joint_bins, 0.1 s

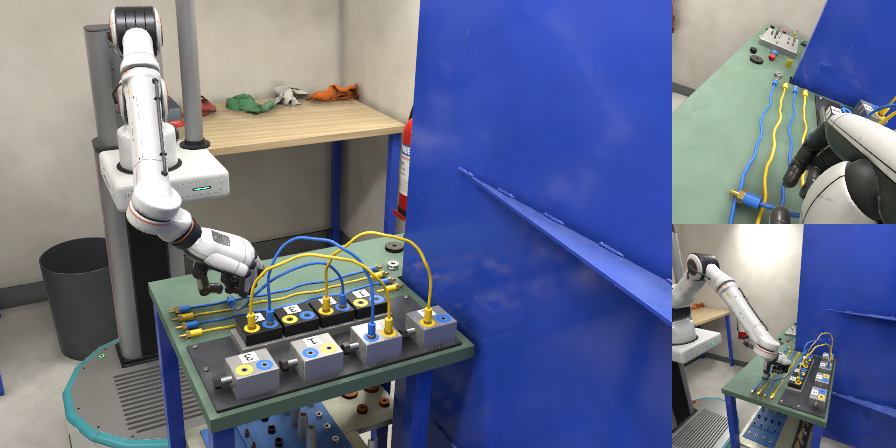R joints 10 47 89 -115 -75 90, 600 50 54, -22 6 -97, 19 98 2, 12, tips 24 43 155, 25 91 156, 9 61 105, -14 57 94, -30 55 85. Torso joints 590. Base. Camera 1834 -302 787, -82 40 -41, 43 90 2

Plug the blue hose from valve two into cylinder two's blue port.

128 128 128 128 128 128 22 128 128 128 128 128 128 128 128 128 128 128 128 128 128 128 128 128 128 128
